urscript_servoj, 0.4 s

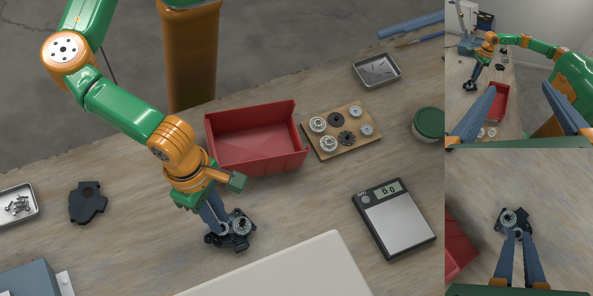R joints 81 45 -81 78 -94 71 -5, 488 -179 958, 28 23 -93, 61 -79 -1, 12. L joints 123 48 -114 60 -2 99 -57, 358 117 1235, -23 -91 -36, -92 9 37, 80. Torso joints 832. Camera 801 -346 1896, -41 21 -88, 40 92 4
servoj([1.4208, 0.7868, -1.4073, 1.3690, -1.6472, 1.2364, -0.0847]) # right
rq_move(217) # right
servoj([2.1447, 0.8428, -1.9880, 1.0389, -0.0359, 1.7355, -0.9995]) # left
rq_move(0) # left
set_torso([0.832])

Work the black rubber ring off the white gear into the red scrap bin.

servoj([1.3827, 0.7854, -1.4171, 1.3709, -1.6632, 1.1970, -0.0914]) # right
